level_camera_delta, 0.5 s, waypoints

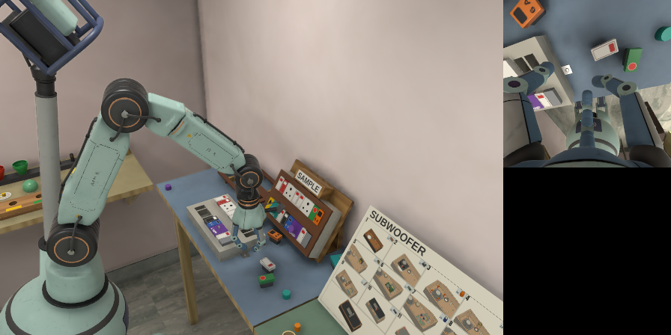R -23 848 993, 1 100 3, -30 3 -95, 48, tips 0 -62 147, 15 8 147, -15 9 147. Base. Camera 1735, -1 51 86, 100 2 0

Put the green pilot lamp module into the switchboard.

R518514425497603502501t500500500i500500500m500500500 B500500500
